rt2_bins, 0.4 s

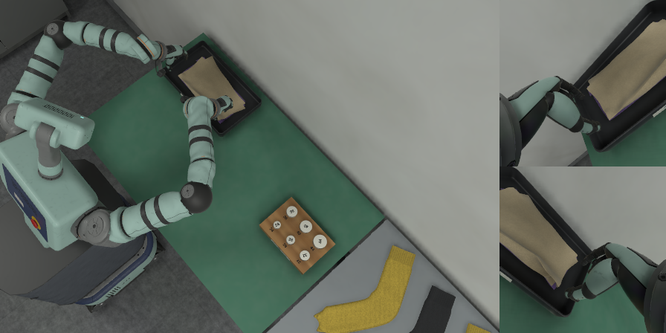R 679 -132 83, 1 0 -100, 100 0 1, 36, tips 13 6 105, 13 72 105, 5 37 62. L 682 116 83, 0 0 -100, -100 1 0, 35, tips 13 -6 105, 12 -72 106, 6 -36 62. Base. Camera 276 -703 1555, 22 23 -95, 75 -66 1

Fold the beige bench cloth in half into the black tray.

0 126 126 130 128 128 128 143 128 128 128 128 128 128 128 128 128 126 129 131 128 128 128 143 128 128 128 128 128 128 128 128 128 128 128 128
